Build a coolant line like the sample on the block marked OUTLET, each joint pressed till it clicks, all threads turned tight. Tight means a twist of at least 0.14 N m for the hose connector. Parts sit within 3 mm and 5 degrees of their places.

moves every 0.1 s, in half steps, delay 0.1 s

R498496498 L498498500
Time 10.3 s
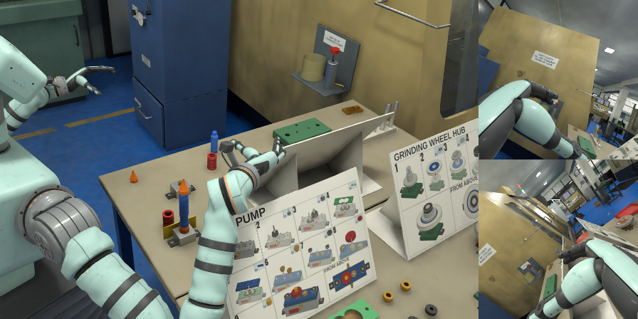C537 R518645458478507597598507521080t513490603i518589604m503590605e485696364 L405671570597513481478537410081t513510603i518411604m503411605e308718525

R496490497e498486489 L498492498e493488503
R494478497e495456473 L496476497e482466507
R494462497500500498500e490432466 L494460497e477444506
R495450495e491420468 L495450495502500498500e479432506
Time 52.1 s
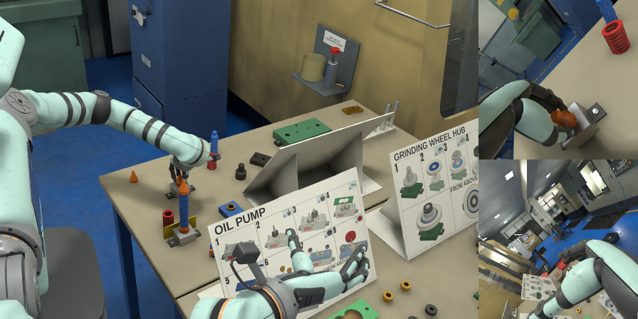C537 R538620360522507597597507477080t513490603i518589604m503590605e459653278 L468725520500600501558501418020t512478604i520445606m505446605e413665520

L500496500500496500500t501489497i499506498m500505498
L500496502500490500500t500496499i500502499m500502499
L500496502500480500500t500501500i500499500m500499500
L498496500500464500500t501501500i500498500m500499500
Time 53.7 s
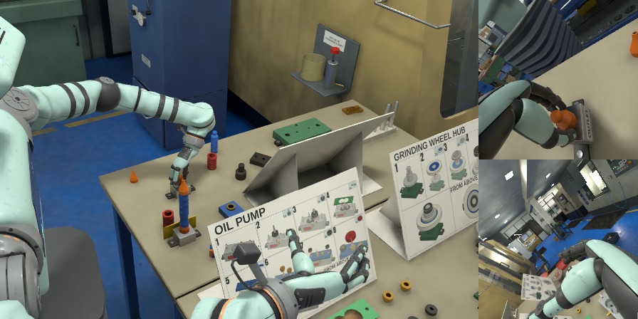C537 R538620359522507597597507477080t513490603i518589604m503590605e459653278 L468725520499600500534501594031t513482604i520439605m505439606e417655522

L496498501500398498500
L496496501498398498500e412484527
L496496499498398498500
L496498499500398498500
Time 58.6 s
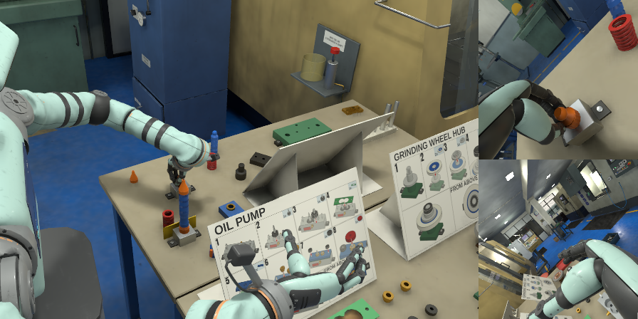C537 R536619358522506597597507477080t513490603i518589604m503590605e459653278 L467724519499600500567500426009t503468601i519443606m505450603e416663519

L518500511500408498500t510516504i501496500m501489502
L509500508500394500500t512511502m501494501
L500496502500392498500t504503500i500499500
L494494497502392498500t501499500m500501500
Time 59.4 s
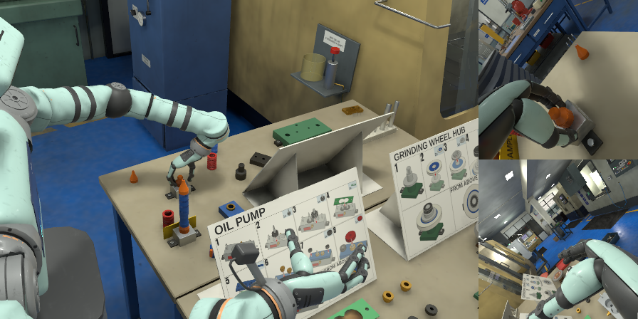C537 R538620359522507597597507477080t513490603i518589604m503590605e459653278 L470725521500600501579500561033t513483605i521437606m506437605e424656517

L500498502498402500500m500502500
L500496502498440498500i498504499m500502500
L498498502500480498500i499505499
L498498500i499505499
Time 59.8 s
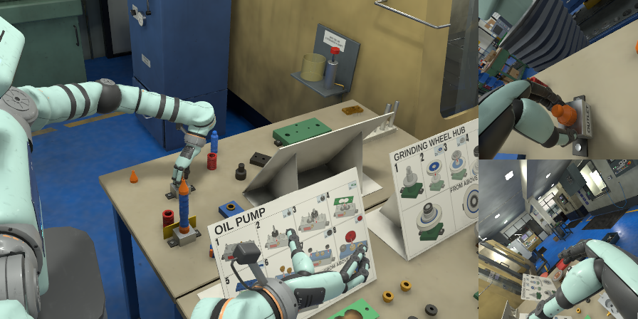C537 R538620360522507597597507477080t513490603i518589604m503590605e459653278 L470725521499600501535500594032t513483605i520437606m505439605e417656521

Li499505499
Li499505499
L492496497498502500500i499506499
L485496493498502498500
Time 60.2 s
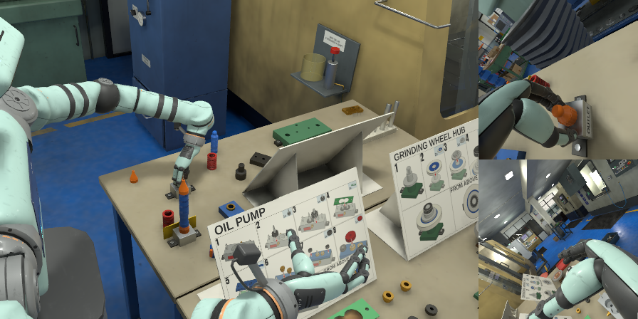C537 R538620359522507597597507477080t513490603i518589604m503590605e459653278 L470725521499600501533500594032t513483605i520438605m505439605e416656522

hold
hold
L496498499i500501500
Li499500500
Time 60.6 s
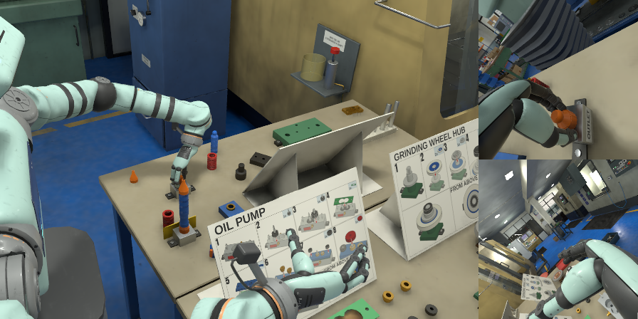C537 R538620359522507597597507477080t513490603i518589604m503590605e459653278 L468725520500600500534500594029t513483605i519443605m505439605e414656523

Lt500496499i500499500m500503500
Lt500493500i501498501m500505500
Lm500505500
Lt500495500m500505500
Lt500498500i500501500m500501500
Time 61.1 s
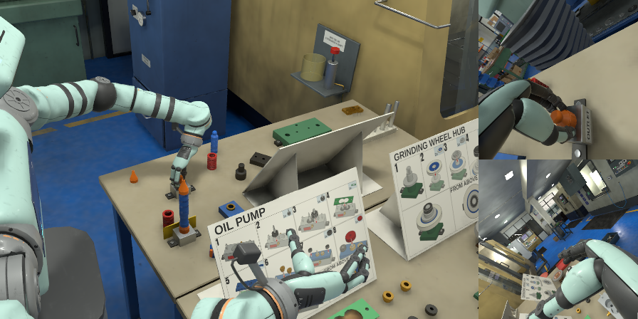C537 R538620360522507597597507477080t513490603i518589604m503590605e459653278 L468725520500600500534500594023t513478605i520442605m505444606e414656523

Lt500491497i499505498m500504498
Lt501482494i499509497m500508496
Lt502477492i499511497m500510496
L498496500500502500500i499509498
L496496499500510500500m499510496
L496498499500520500500
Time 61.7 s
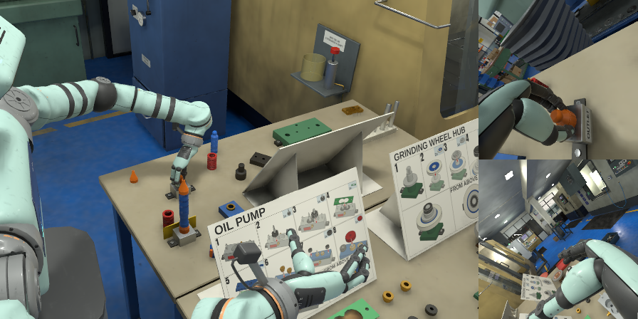C537 R538620360522507597597507477080t513490603i518589604m503590605e459653278 L468725520500600500535500594020t513476604i520444605m506444605e414656523

L496498499500540500500
L496498499500552500500
L494498499500542500500
L494498501500528500500t497479492i499510497m501508497
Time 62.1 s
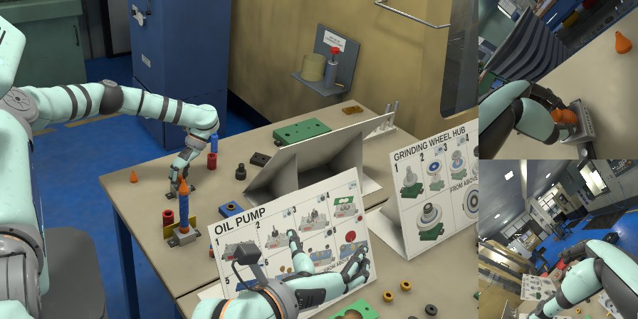C537 R538620359522507597597507477080t513490603i518589604m503590605e459653278 L468725520500600499561501580019t517476604i520443605m504447604e419657520

L493498503502536500500
L493498503502552500500t493479492m501506497
L491498503500554500500
L491498505500546500500t488480493i499511497
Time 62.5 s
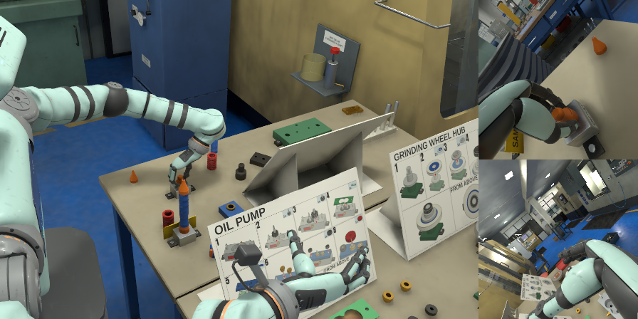C537 R538620359522507597597507477080t513490603i518589604m503590605e459653278 L469725519500600499584501554017t523475604i519443605m503449604e423657518

L491496506502538500500
L491496506502528500500t483481493
L490496508500518500500
hold
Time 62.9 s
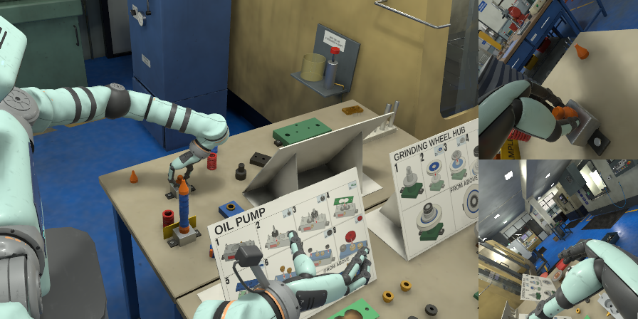C537 R538620359522506597597507477080t513490603i518589604m503590605e459653278 L469725519500600499593500538015t526474603i519443605m503450604e424657517

L490496508502504500500
hold
L496498501500500500500
hold
hold
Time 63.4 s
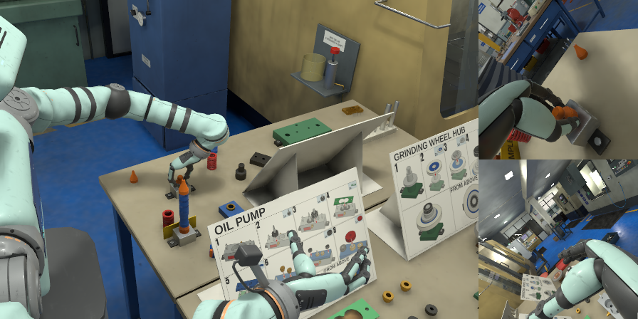C537 R538620359522507597597507477080t513490603i518589604m503590605e459653278 L469725519500600499592500538015t526474603i519443605m503450603e424657517

hold
L498498500500500500500
hold
hold
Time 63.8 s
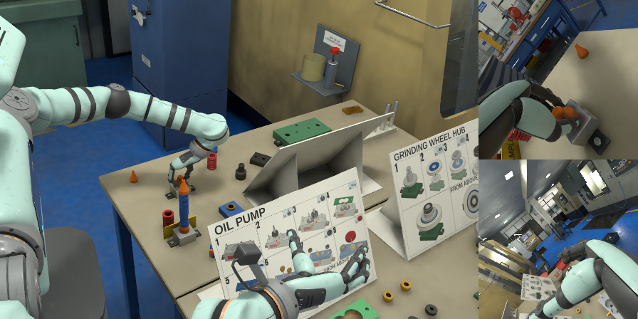C537 R538620359522507597597507477080t513490603i518589604m503590605e459653278 L469725519500600499592500540015t526474603i519442605m503450604e425657517

hold
L498498500500500500500
hold
hold
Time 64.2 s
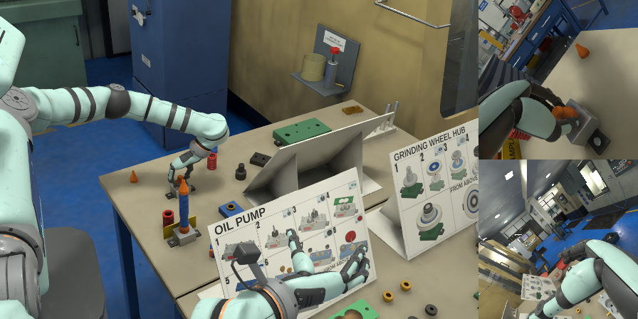C537 R538620359522507597597507477080t513490603i518589604m503590605e459653278 L469725519500600499591501541015t525473603i519442605m503449604e425657517

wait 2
L496496501500504500500t491490497i500507498m501502499
L491496505502510500500t499499500i500501500m500501500
L490496508504512501500t500501500i500499500m500499500
L490496508t499502500i500498500m500497500
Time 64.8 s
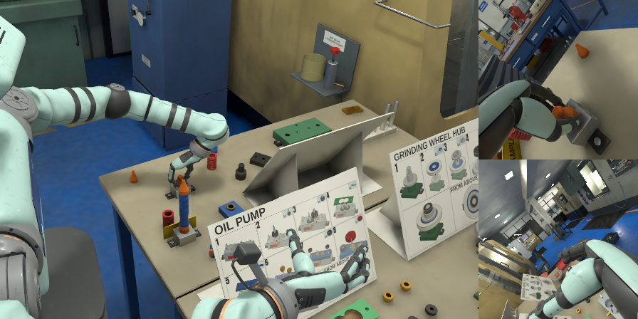C537 R538620359522507597597507477080t513490603i518589604m503590605e459653278 L469725519500600499593500537016t527474603i520441605m503450604e424657517

Lt498503500i500498500m500496500
Lt499503500i500497500m500497500
Lt495509501i500492500m500490501
Lt491511501m501486501
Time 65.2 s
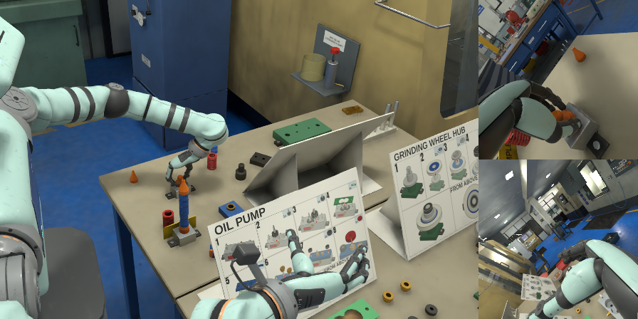C537 R538620360522507597597507477080t513490603i518589604m503590605e459653278 L468725520500600500593500536023t526477603i520439605m503445604e424657517

Lt490509501i500495500m502488501
Lt492505500i500499500m502494500
Lt495502500m501499500
Lt497501500m501501500
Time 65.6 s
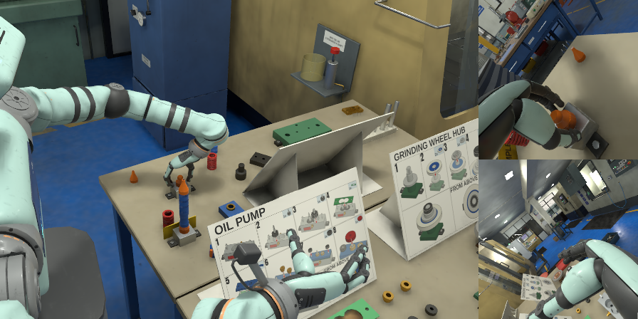C537 R538620359522507597597507477080t513490603i518589604m503590605e459653278 L468725520500600500594500535042t516487604i520433605m505433605e424657517

Lt498501500
hold
L498482500t499500500
L498454500
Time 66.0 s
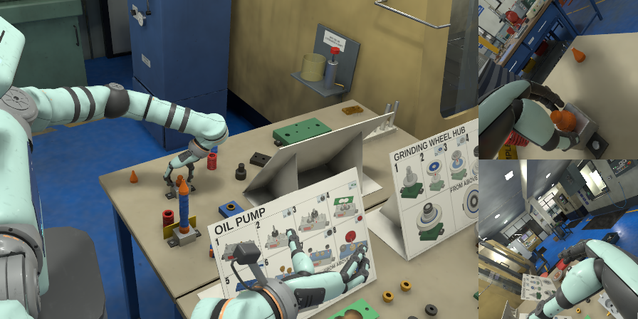C537 R538620359522507597597507477080t513490603i518589604m503590605e459653278 L468724520500600500594500535042t513488604i520433605m505434605e424657517

L501438492498490498500
L510438479497468491500
L518452469496450487500
L523474461495440485500
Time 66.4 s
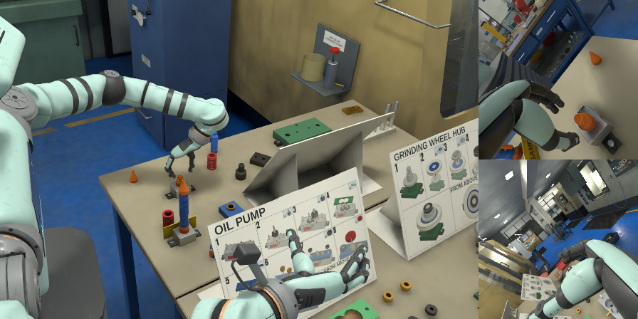C537 R538620359522507597597507477080t513490603i518589604m503590605e459653278 L470712517504600500587496550042t513488604i520433605m506434605e422650521

L523492459493436484500
L524498458493434484500
L526496458495434483500
L526496458495434483500
